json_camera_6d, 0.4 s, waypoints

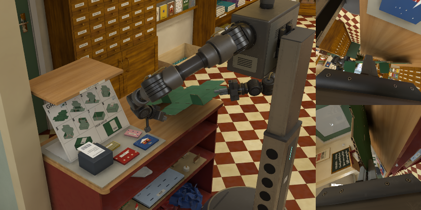R 328 -70 2307, -98 13 12, 17 91 37, 3. L 32 67 2111, 55 23 80, -78 -19 59, 0. Base. Camera 1213, 0 -87 -50
{"right": {"position": [0.328, -0.070, 2.307], "rotation": [0.058, -0.381, 0.923, 0.169, 0.915, 0.367], "gripper": 0.003}, "left": {"position": [0.032, 0.067, 2.111], "rotation": [-0.288, 0.955, -0.071, -0.782, -0.192, 0.593], "gripper": 0.000}, "base": [0.000, 0.000, 0.000]}

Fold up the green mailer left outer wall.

{"right": {"position": [0.328, -0.070, 2.306], "rotation": [0.058, -0.381, 0.923, 0.165, 0.915, 0.368], "gripper": 0.000}, "left": {"position": [0.063, 0.065, 2.155], "rotation": [-0.296, 0.952, -0.077, -0.782, -0.195, 0.591], "gripper": 0.000}, "base": [0.000, 0.000, 0.000]}
